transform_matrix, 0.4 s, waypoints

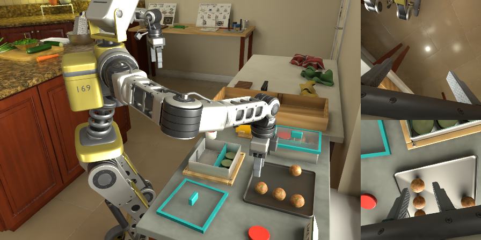R 401 -424 87, 0 0 -100, 67 74 0, 46. L 274 296 250, 0 0 -100, 0 100 0, 110. Base. Camera -46 -1061 637, 27 85 -45, 95 -32 -4
right matrix: -0.739 0.674 0.000 0.401 0.674 0.739 0.004 -0.424 0.003 0.003 -1.000 0.087; gripper: 0.046
left matrix: -1.000 0.000 0.001 0.274 0.000 1.000 0.000 0.296 -0.001 0.000 -1.000 0.250; gripper: 0.110
base: 0.000 0.000 0.000

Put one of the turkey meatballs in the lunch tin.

right matrix: -0.741 0.671 0.004 0.405 0.671 0.741 -0.004 -0.445 -0.005 0.000 -1.000 0.067
left matrix: -1.000 0.000 0.000 0.275 0.000 1.000 0.000 0.296 0.000 0.000 -1.000 0.250
base: 0.001 0.000 0.000
